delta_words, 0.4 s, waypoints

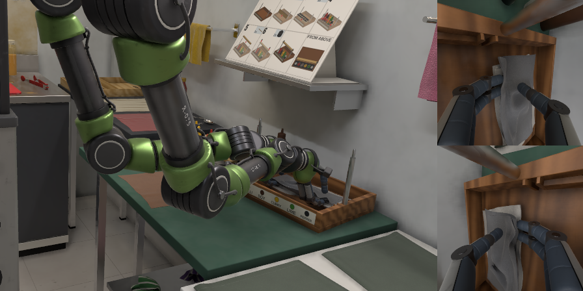R 331 483 1240, 54 78 31, -50 60 -62, 23, tips 0 -21 146, 12 19 147, -12 19 147. L 221 483 1362, 38 78 50, 67 -60 43, 24, tips 0 21 145, 12 -20 147, -12 -20 146. Base. Camera 532, 3 28 96, 100 -10 0

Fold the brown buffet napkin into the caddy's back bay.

R left 1 up 2 near 1 open 6t500497500i500504500m500504500 L up 2 open 5t500502500i500497500m500497500 B500500500
